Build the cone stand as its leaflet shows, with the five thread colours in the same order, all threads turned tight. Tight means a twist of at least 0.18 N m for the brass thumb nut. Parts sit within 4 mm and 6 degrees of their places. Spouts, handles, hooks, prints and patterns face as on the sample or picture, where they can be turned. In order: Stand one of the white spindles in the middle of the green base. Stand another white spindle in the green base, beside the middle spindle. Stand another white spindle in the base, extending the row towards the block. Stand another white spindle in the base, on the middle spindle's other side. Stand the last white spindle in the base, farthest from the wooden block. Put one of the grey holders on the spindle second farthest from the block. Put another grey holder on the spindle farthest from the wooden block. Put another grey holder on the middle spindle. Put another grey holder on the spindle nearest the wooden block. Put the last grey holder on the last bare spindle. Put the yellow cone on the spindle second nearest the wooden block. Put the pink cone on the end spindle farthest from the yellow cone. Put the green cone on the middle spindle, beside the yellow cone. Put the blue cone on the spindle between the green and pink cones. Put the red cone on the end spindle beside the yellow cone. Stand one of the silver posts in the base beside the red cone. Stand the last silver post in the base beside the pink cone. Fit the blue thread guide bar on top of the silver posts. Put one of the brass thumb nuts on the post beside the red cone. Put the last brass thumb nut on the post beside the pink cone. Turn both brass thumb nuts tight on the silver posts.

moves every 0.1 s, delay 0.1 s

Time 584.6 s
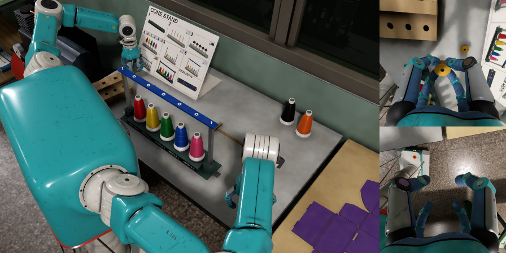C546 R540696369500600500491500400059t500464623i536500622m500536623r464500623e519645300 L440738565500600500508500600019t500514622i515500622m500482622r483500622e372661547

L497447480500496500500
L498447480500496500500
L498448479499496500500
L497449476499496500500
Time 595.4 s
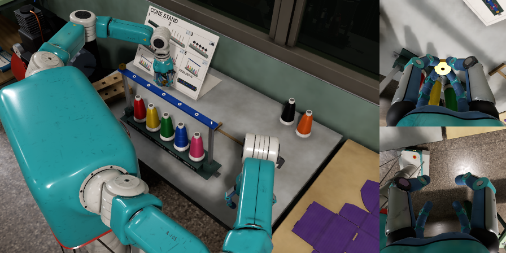C546 R540696368500600500491500400059t500464623i536500622m500536623r464500623e519646300 L478738540500600500578500562019t500516622i516500622m500484623r483500622e406675548

L523466463499506500500
L523468462499506500500
L523471460500506500500
L523474458500506500500
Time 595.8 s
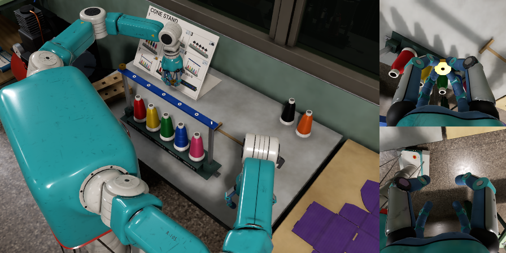C546 R540696368500600500491500400059t500464623i536500622m500536623r464500623e519646300 L488724523500600500584500554019t500516622i516500622m500484623r483500622e419671545

L522476457500506500500
L520478455500506500500
L520479454500505500500
L520480453499505500500
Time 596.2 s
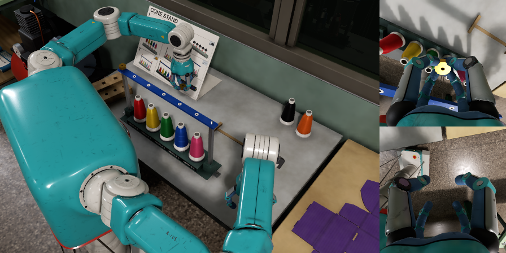C546 R540696368500600500491500400059t500464623i536500622m500536623r464500623e518646300 L498715504500600500588500547019t500516622i516500622m500484623r483500622e434667537

L519481453499506500500
L519482452500506499500
L518482452500506499500
L518482452500506500500
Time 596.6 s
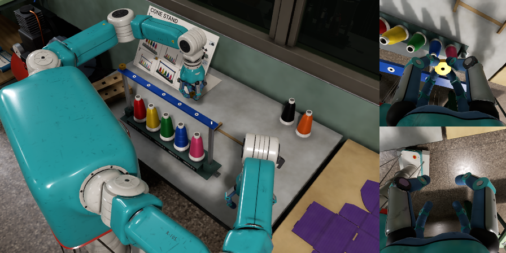C546 R540696368500600500491500400059t500464623i536500622m500536623r464500623e518646300 L507707483500600500592500539019t500516622i516500622m500484623r483500622e448663525

L518483452500506500500
L518485453500505500500
L517486455500504500500
L513489462
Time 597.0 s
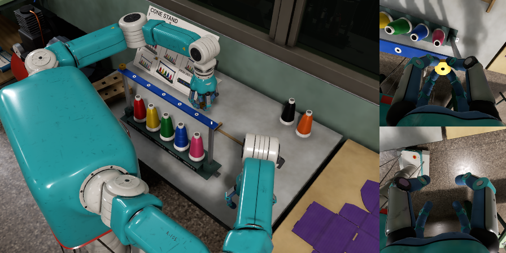C546 R540696368500600500491500400059t500464623i536500622m500536623r464500623e519646300 L515701463500600500595500532019t500516622i516500622m500484623r483500622e460658509

L509495473
L505499485
L502500494
hold
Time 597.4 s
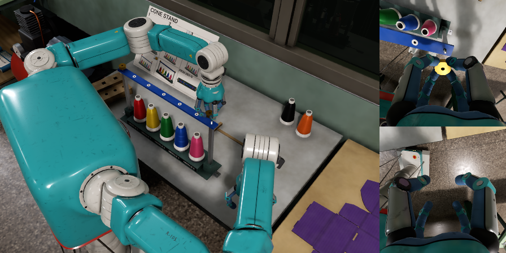C546 R540696368500600500491500400059t500464623i536500622m500536623r464500623e519646300 L518700455500600500595500531019t500516622i516500622m500484623r483500622e464657501

hold
Lm499540466r538500469
L499499501m499540466
L500501501m499540466
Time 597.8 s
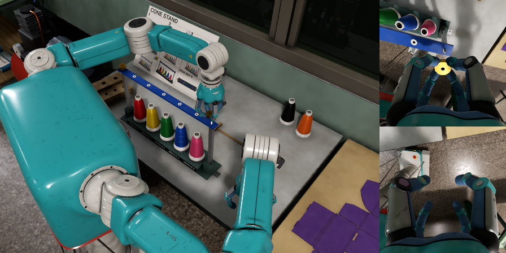C546 R540696368500600500491500400059t500464623i536500622m500536623r464500623e518646300 L518700455500600500595500531019t500516622i516500622m500484623r483500622e464657502

L501503501m499540466
L502503501m499540466
L502503502m499540466
L501503502m499540466
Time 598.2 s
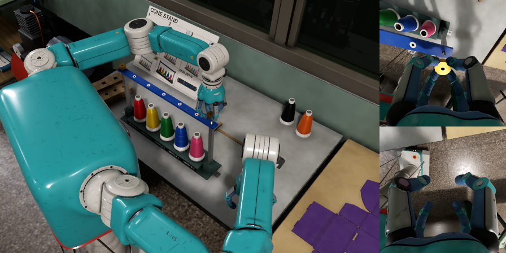C546 R540696368500600500491500400059t500464623i536500622m500536623r464500623e518646300 L519702456500600500595500531019t500516622i516500622m500484623r483500622e464658502

L501503501m499540466
L501503501m499540466
L501503501m499540466
L501503501m499540466
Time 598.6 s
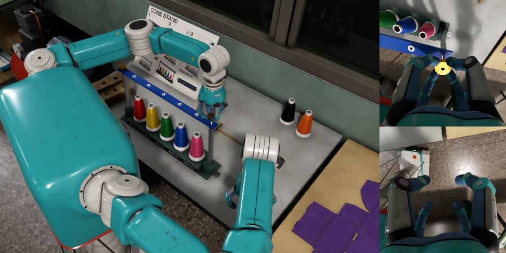C546 R540696368500600500491500400059t500464623i536500622m500536623r464500623e518646300 L520704457500600500595500531019t500516622i516500622m500484623r483500622e464659502

L500503501m498540466
L499504500m498540466
L499504500m498540466
L499504499m498540466
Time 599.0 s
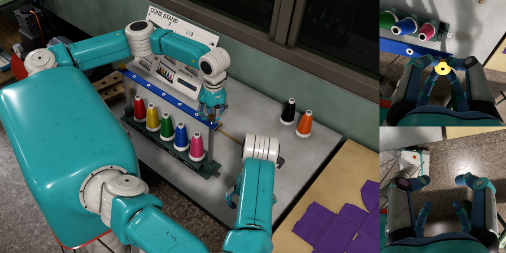C546 R540696368500600500491500400059t500464623i536500622m500536623r464500623e518646300 L520706457500600500595500531019t500516622i516500622m500484623r483500622e464660502

L500504499m498540466
L500504500i463500469m498540466
L499503500m498540466
L499503500m498540466
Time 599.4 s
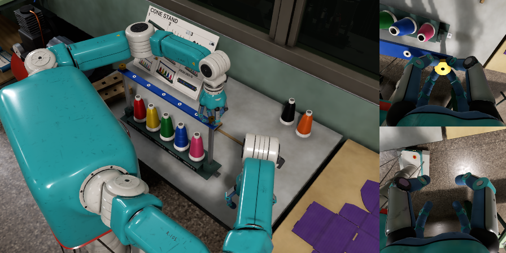C546 R540696368500600500491500400059t500464623i536500622m500536623r464500623e518646300 L520709457500600500595500531019t500516622i516500622m500484623r483500622e464662502

L499503500m498540466
L499504499m498540466
L499498500m498540466
L499498500m498540465
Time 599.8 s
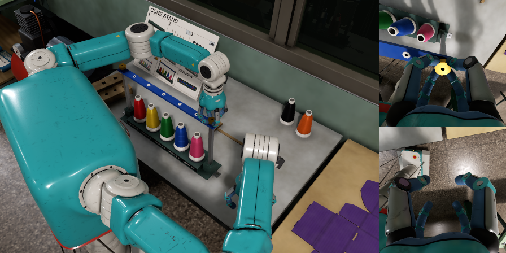C546 R540696368500600500491500400059t500464623i536500622m500536623r464500623e518646300 L520709457500600500595500531019t500516622i516500622m500484623r483500622e464662502

Lm498540465
Lm498540465
Lm498540465
Lm498540465
Lt500484491i478500487m499524486r522500487
Lt500501500i499500500m500501500r501500500
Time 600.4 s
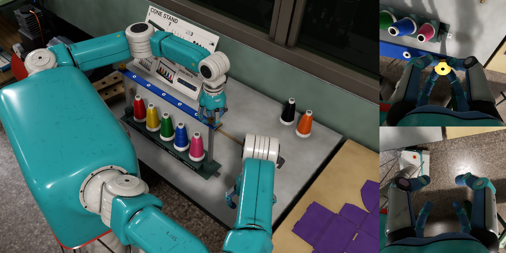C546 R540696368500600500491500400059t500464623i536500622m500536623r464500623e518646300 L520709457500600500595500531021t500517623i517500623m500483623r482500622e464662502

Lt500501500i501500500m500499500r499500500
Lt500502500i502500500m500498500r498500500
Lt500503499i503500499m500497499r497500499
Lt500507500i507500500m500492500r493500500
L499491500t500507500i508500500m500492499r492500500
L498479500m500494500r495500501
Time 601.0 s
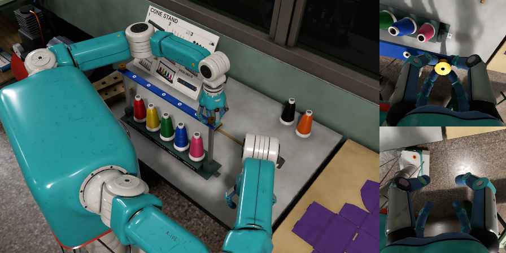C546 R540696368500600500491500400059t500464623i536500622m500536623r464500623e518646300 L520709457500600500595500531033t500523623i522500623m500477623r477500622e464661502

L493472505
L483474514
L475475523500499500500
L469476528500497500500e477484535
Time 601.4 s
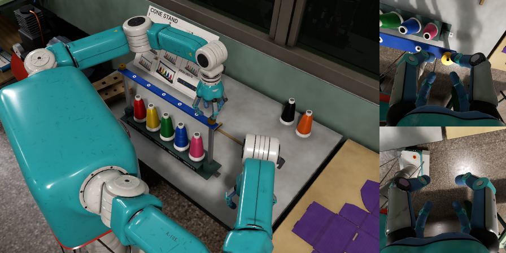C546 R540696368500600500491500400059t500464623i536500622m500536623r464500623e518646300 L515698461500600500595500531040t500527623i527500623m500473623r473500623e460656509

L465478531500496500500e472481537
L464481533500497500500e469486537
L464487535500497500500
L464493536500496501500
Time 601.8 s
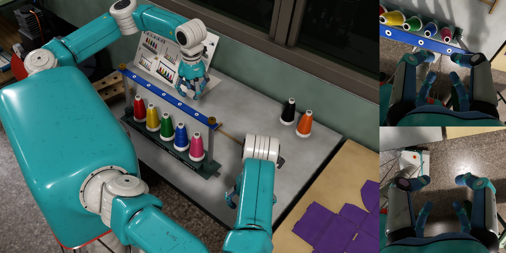C546 R540695368500600500491500400059t500464623i536500622m500536623r464500623e518645300 L500690475501600500593499536040t500527623i527500623m500473623r473500623e446650526

L464499536500496501500
L464504536500496500500
L463506536500496500500
L462506535500496501500
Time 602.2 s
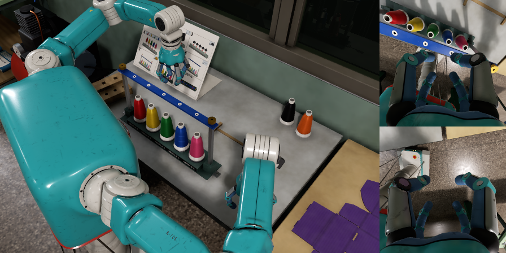C546 R540696368500600500491500400059t500464623i536500622m500536623r464500623e518646300 L484691491501600500591499542040t500527623i527500623m500473623r474500623e428652539

L462506534500496501500
L462506534500496500500
L462505534500497500500
L461505534501497500500
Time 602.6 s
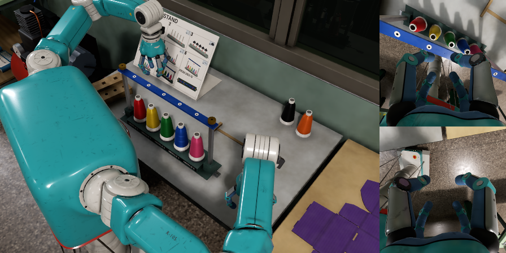C546 R540696368500600500491500400059t500464623i536500622m500536623r464500623e518646300 L468694506501600499588500547040t500527623i527500623m500473623r474500623e405653547

L461505534501496500500
L461505533500496501500
L461505533500496501500
L463506532500497500500
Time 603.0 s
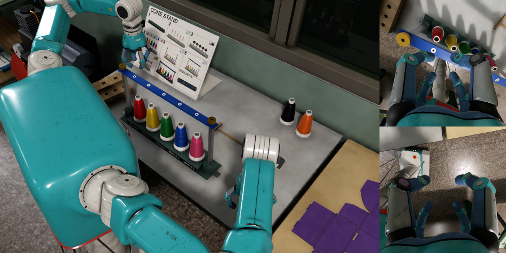C546 R540696368500600500491500400059t500464623i536500622m500536623r464500623e519646300 L450697521500600500585500552040t500527623i527500623m500473623r474500623e381652547

L469506526
L477507519500499500500
L487506511
L495503505
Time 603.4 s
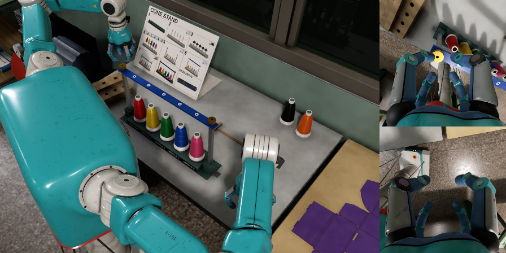C546 R540696368500600500491500400059t500464623i536500622m500536623r464500623e519646300 L438700531500600499584500555040t500527623i527500623m500473623r474500623e366649543

hold
hold
hold
L499509497i499500500m500501500r502500499
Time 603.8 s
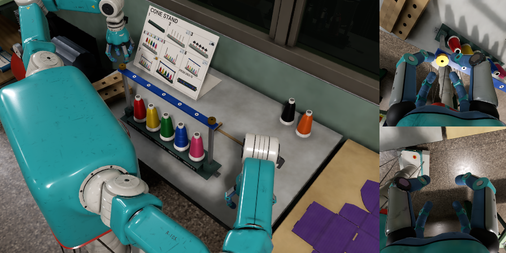C546 R540696368500600500491500400059t500464623i536500622m500536623r464500623e518646300 L438701532500600499584500555040t500527623i527500623m500473623r474500623e366649543

L498519495t500492497i488500496m500512496r513500495
L498519496t500498500i498500500m500503500r503500500
L499514498t500494498i490500497m500510497r510500497
L500507499t500485493i478500488m500522488r522500488
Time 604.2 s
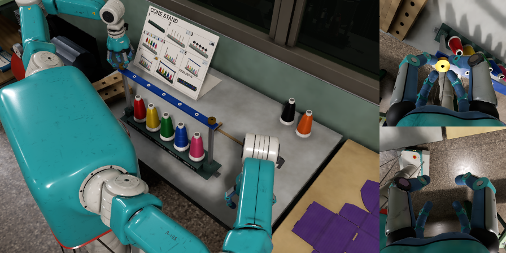C546 R540696368500600500491500400059t500464623i536500622m500536623r464500623e518646300 L437708531500600499584500555030t500522622i521500621m500479622r480500621e366650543

Lt500499500i498500500m500502500r502500500
Lt500498500i493500498m500507498r507500498
L499499500t500501501i497500499m500504499r504500499
R499499502t500503500i497500500m500496500r503500500 Li495500498
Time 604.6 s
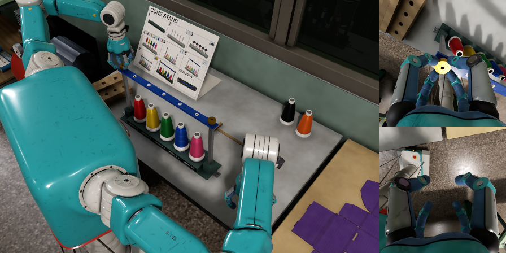C546 R540696368500600500491500400059t500464623i536500622m500536623r464500623e518646300 L437709530500600499584500555024t500520621i519500621m500482621r482500621e366651543

R498500515500499500500t500509500i491500500m500495500r510500500 Li497500499m500503499r504500499
R497501529500498500500t500506500 Lt500501500i498500499m500501499r502500499
R496502541500496500500t500504500i496500500m500495500r504500500 Lt500502500i500500501m500499500r501500499
R494503549500494500500t500503500i497500500m500495500r503500500 Lt500502501i501500501r500500501
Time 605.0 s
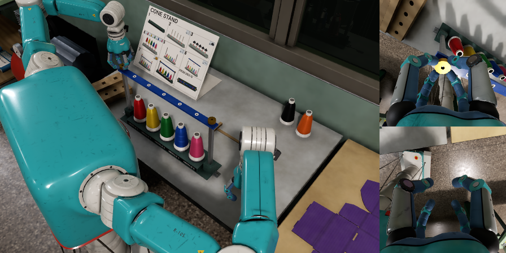C546 R539696380500600500494500400047t500471623i529500623m500531623r472500623e528650309 L437709530500600499584500555026t500521621i519500621m500481621r481500621e366651543

R493502551500493500500 Li499500500m500501500r501500500
R491500551500492500500t500506498i491500497m500491497r510500497 Lt500502501i504500501m500495502r495500502
R488499548500492500500t500501500i499500500m500498500r501500500 Lt500501501m500494503r494500502
R491499529t500507498i490500497m500489497r510500497 Lm500495502
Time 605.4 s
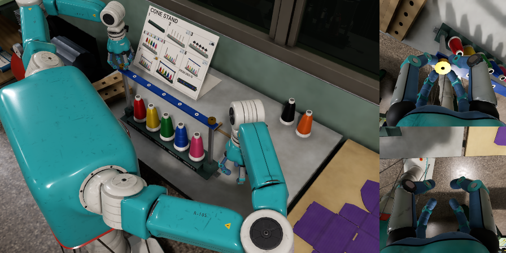C546 R535697402500600499505500400036t500475622i524500621m500524622r477500621e541656331 L437709531500600500584500555032t500523622i522500622m500478623r478500623e366651543

R496498509t500498502i503500502m500503502r496500502 Lm500499501r498500501
hold
Rm500505502 Lr501500499
R500499500t500498500
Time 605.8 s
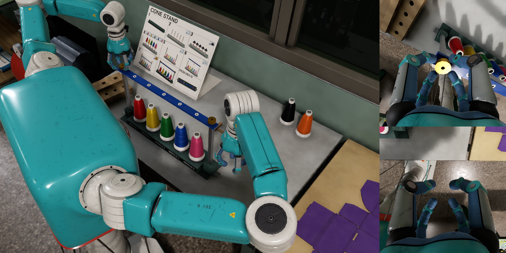C546 R534697404500600500506500400039t500474623i525500623m500526623r474500623e542656334 L437709530500600500584500555033t500523623i523500623m500476624r476500624e366651543

Rm500501500
hold
hold
R497496510500499500500
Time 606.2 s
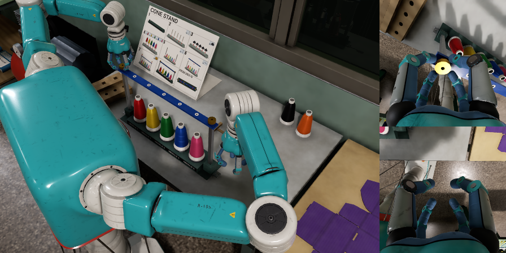C546 R534697404500600500506500400040t500473623i526500623m500527623r473500623e542656334 L437709531500600499584500555033t500523623i523500623m500477624r477500623e366651543

R494492524500498500500
R491488536500496500500
R488486543500494500500e505491547
R486485546500493499500e501484549
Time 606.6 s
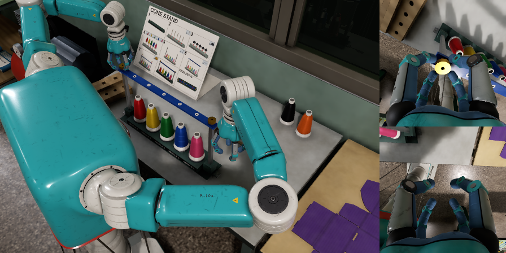C546 R530693419499600500512500401040t500473623i526500623m500527623r473500623e545655350 L437709531500600499584500555033t500523623i523500623m500477624r477500623e366651543

R486485547500493499500e497483550
R486490548500493500500
R486495549501493500500
R486505547501493500500
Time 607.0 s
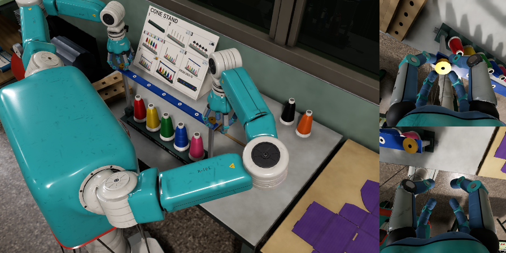C546 R524689440500600499523500403040t500473623i526500623m500527623r473500623e542650372 L437709531500600500584500555033t500523623i523500623m500477624r477500623e366651543

R487515544501493500500
R490521534501494500500
R494523522
R497517511500499499500
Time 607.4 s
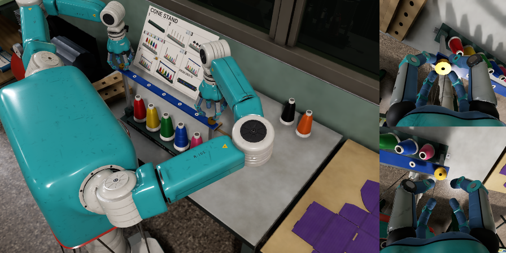C546 R520698455500600500530500405041t500473623i526500623m500527623r473500623e538655386 L437709531500600499584500555033t500523623i523500623m500477624r477500623e366651543

hold
R499499500
R499498499501500500500
hold
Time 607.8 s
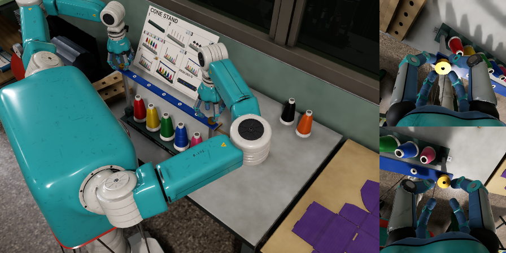C546 R520699456500600500531500405041t500473623i526500623m500527623r473500623e538655388 L437709531500600499584500555033t500523623i523500623m500477624r477500623e366651543

Rt500501500i498500500m500498500r502500500
R501506501t500504499i494500498m500493498r506500498
R504517503t500501500i499500500m500499500r501500500
R504520502t500505499i493500498m500493498r507500498
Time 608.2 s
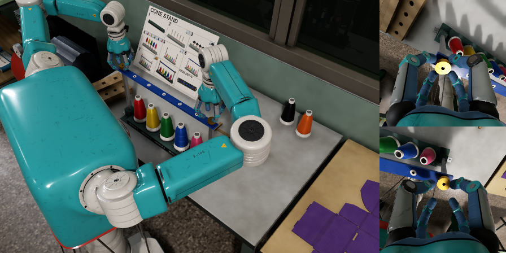C546 R521703457500600500531500405035t500475623i523500622m500523622r477500622e538658388 L437709531500600499584500555033t500523623i523500623m500477624r477500623e366651543

R501516501t500514494i481500491m500481491r520500491
R499509500t500500501i501500500m500500501r500500501
Rt500497502i506500503
R499501499t500495503i507500504m500507503r493500503
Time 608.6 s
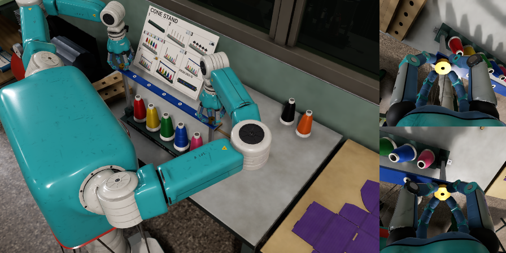C546 R521708457500600500531500405028t500478623i521500622m500520622r480500622e539660388 L437709531500600499584500555033t500523623i523500623m500477624r477500623e366651543

Rt500498501i504500502r496500501
Rt500502500i499500500m500499500r501500500 Lt500499500i499500500m500503499r501500500
R499497500500501500500t500506500i494500500m500495500r505500500 L499498499500501500500t500495500i496500500m500506499r504500500
R499496500500502500500 L499497499500503500500
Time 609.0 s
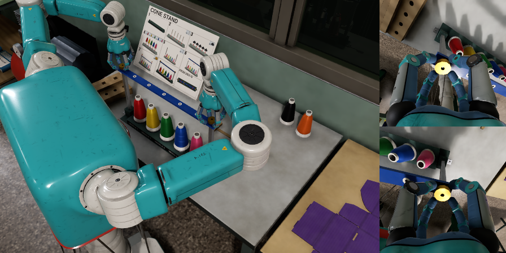C546 R521708457500600500530500405029t500479623i522500623m500522623r478500623e539660388 L437709531500600499584500554030t500522623i522500623m500479623r478500623e366651543

R500496500500513500500t500505500i494500500m500495500r505500500 L500497500500517500500t500495500i496500500m500505500r504500500
R500498499500528500500t500505498i494500497m500494498r506500498 L499498500501537500500t500501500i496500500m500500501r504500500
R499499499500536500500t500512494i483500491m500482491r517500491 L499498500501548500500t500501499i496500500m500500499r499500500
R499498499500538499500t500518489i475500484m500474484r526500484 L499499499500551500500t500492497i492500497m500511495r509500496
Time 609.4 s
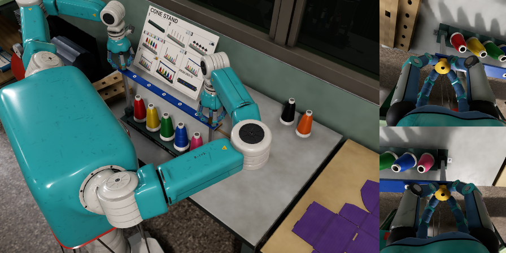C546 R521708457500600500496500400022t500483623i517500623m500518623r482500623e539659388 L437708531500600500599500510027t500520623i519500623m500480624r480500623e366651543

R499498500500538499500t500516491i477500487m500476486r523500487 L499499499500551500500t500483492i480500488m500523487r522500488
R499498500500538500500t500516491i477500487r522500487 L499499499501551500500t500478488i473500481m500529481r529500481
R499497499500538500500t500516491i476500486m500476485r523500486 L499498500501552500500t500484492i480500488m500522487r521500488
R499497499500539499500m500475485 L499498500500552500500
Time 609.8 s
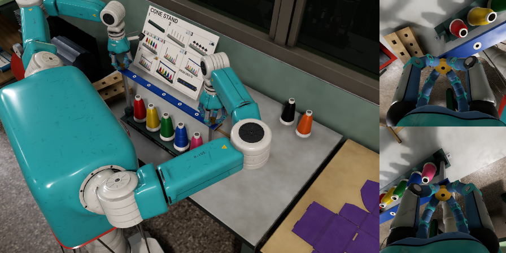C546 R521708457500600500442500419020t500484623i517500622m500517623r483500622e539659388 L437709531500600500578500438020t500517622i516500622m500483622r483500622e366652544

R499498500500539499500 L499498500500552500500m500522487r521500488
R499498500500538500500 L499498499501552500500t500484491i479500488m500523487r522500488e500499500
R499497499500538500500 L499498499501551500500
R499498499500538499500 L499498499500551500500t500483491i478500487m500524486r523500487
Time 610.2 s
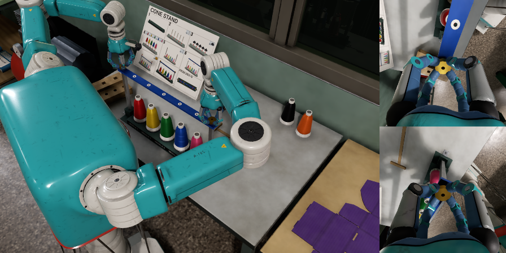C546 R521708457500600500407500464020t500484623i517500622m500517623r483500622e538658388 L437709531500600500512500401020t500517622i516500622m500483622r483500622e366652544

R499498500500539499500 L499498500500552500500t500482490m500525485r523500486
R499498500500539500500 L499498500501552499500i477500486r524500486
R499498499500538500500 L499498499501551499500t500482489m500526484r524500485
R499498499500538499500 L499498499501551500500t500481489i476500485m500526483r525500485
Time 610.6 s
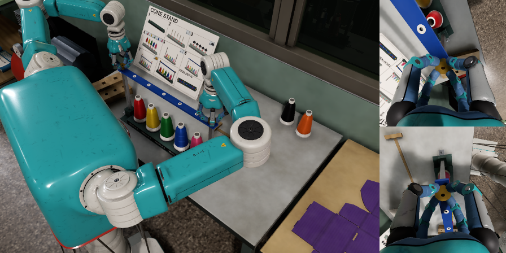C546 R521708458500600500402500521020t500484623i517500622m500517623r483500622e538657387 L437709531501600499439500421020t500517622i516500622m500483622r483500622e366653544

R499498499500538499500 L499498499501552500500m500527483e501499500
R499498499500538500500 L499498500500551500500i475500484m500528482r526500484
R499498499500527500500 L499498500500536500500t500480488r527500483
R499498500500512500500 L499498499501516500500i474500483m500529481
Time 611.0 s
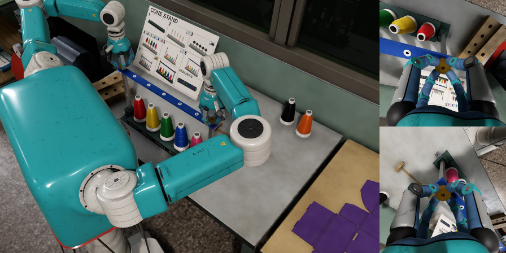C546 R521708457500600500425500566020t500484623i517500622m500517623r483500622e538655387 L437709531500600499403500477020t500517622i516500622m500484622r483500622e366653544

Lt500479487r527500482
L500498499500500500500i473500482m500529480r528500482
Lm501530479r528500481
hold
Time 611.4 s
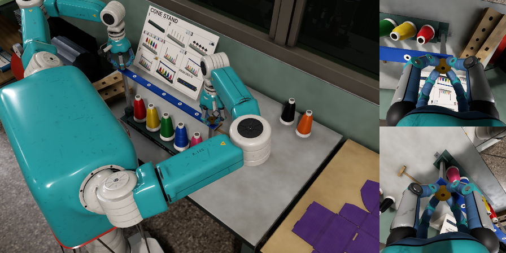C546 R521708458500600500427500568020t500484623i517500622m500517623r483500622e538655387 L437709531500600499402500480020t500517622i516500622m500484622r483500622e366653544

hold
R499497499
R498497499 L498497499
hold
R499497499
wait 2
R499497499500499500500t500511494i484500492m500483491r516500492 L499498499500499500500t500485492i481500490m501521488r520500489
R499497499500494500500t500503499i496500499m500496499r504500499 L499498499500494500500t500496498i495500498m500505498r505500498
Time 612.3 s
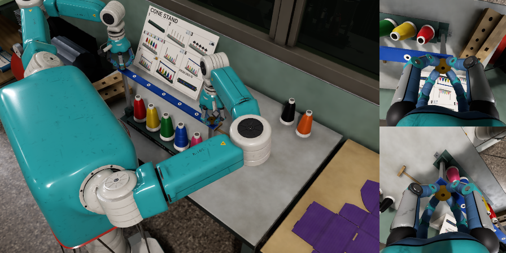C546 R521708457500600500426500568020t500484623i517500622m500517623r483500622e538655387 L437709531500600499402500480020t500517622i516500622m500484622r483500622e366653544

R499497499500476500500t500499500i501500500m500501500r499500500 L499498500500476500500t500501500i501500500m500499500r499500500
R499498499500457500500t500498500i502500500m500502500r498500500 L499498500500457500500t500502500i502500500m500498500r498500500
R499498499500447500500t500497499i503500499m500503499r497500499 L499498499500448500500t500503500i503500500m500497500r497500500
R499499499500445500500t500495499i505500499m500505499r495500499 L499498499500446500500t500504500i503500500m500497500r496500500
